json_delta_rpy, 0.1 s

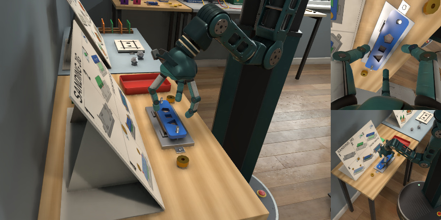R 317 -255 72, 0 0 -100, -47 88 0, 83, tips 0 -50 153, 43 25 153, -43 25 152. Base. Camera 949 -176 432, -85 -14 -51, -21 97 9

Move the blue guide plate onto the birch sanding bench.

{"arm": {"position": {"x": -0.1, "y": 0.5, "z": -7.6}, "grip": 0.57}}
